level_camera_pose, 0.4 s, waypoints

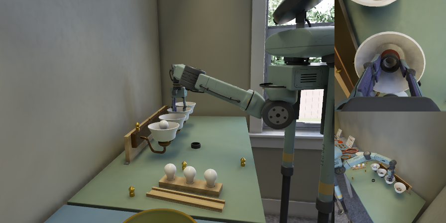R 56 320 1456, 0 100 0, 93 0 -36, 46. Base. Camera 454, -1 21 98, 100 5 0
R514580614500600500593500464046 B500500500

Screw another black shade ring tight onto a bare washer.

R514581614500600500589500455041
